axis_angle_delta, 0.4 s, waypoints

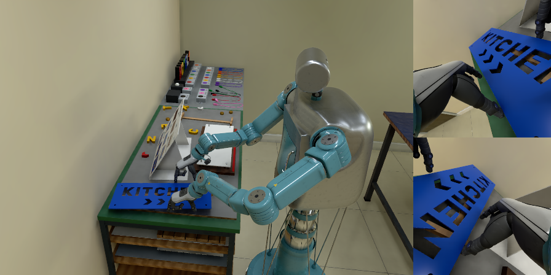R 561 -90 868, 0 9 -100, 100 -1 0, 57, tips 22 -7 124, 19 88 128, 6 44 75. L 565 111 867, 0 -12 -99, -100 2 0, 64, tips 24 7 125, 18 -101 125, 7 -43 74. Base. Camera 497 1137 1820, -2 -86 -50, -100 2 2

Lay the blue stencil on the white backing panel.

right position: 3.9 0.1 1.1; rotation: -0.98 0.13 -0.14 3.0; gripper: 6.0; thumb: -0.2 0.3 0.0; index: -0.3 1.4 -0.3; middle: 0.0 0.0 0.0
left position: 4.0 -0.1 1.1; rotation: -1.00 -0.07 0.02 3.0; gripper: 6.6; thumb: -0.1 0.1 -0.1; index: -0.3 -0.1 0.0; middle: 0.0 -0.1 -0.1
